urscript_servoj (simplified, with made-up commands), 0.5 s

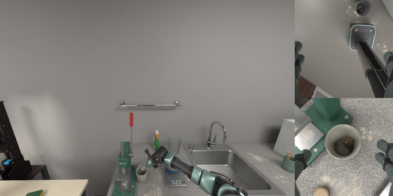R joints -3 53 98 -132 57 -82, 542 -482 145, 57 0 -82, 0 -100 0, 106, tips 0 -63 146, 12 60 147, -12 60 147. L joints 17 137 132 -42 75 -62, 313 326 481, 0 0 -100, 0 -100 0, 126, tips 0 75 145, 12 -74 147, -12 -74 147. Torso joints 901. Head -46 14. Camera 117 -68 804, 68 -70 -24, -72 -70 0
right: servoj([-0.0545, 0.9219, 1.7138, -2.3013, 0.9949, -1.4290])
right: rq_move(41)
right: set_thumb([0.000, -0.063, 0.146])
right: set_index([0.012, 0.060, 0.147])
right: set_middle([-0.012, 0.060, 0.147])
left: servoj([0.3027, 2.3890, 2.3123, -0.7393, 1.3175, -1.0736])
left: rq_move(0)
left: set_thumb([0.000, 0.075, 0.145])
left: set_index([0.012, -0.074, 0.147])
left: set_middle([-0.012, -0.074, 0.147])
set_torso([0.901])
set_head([-0.7981, 0.2398])

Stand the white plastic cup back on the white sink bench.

right: servoj([-0.1055, 1.0359, 1.7859, -2.2415, 0.9758, -1.3438])
right: rq_move(39)
right: set_thumb([0.000, -0.063, 0.145])
right: set_index([0.012, 0.061, 0.147])
right: set_middle([-0.012, 0.061, 0.147])
left: servoj([0.3014, 2.3908, 2.3116, -0.7387, 1.3159, -1.0748])
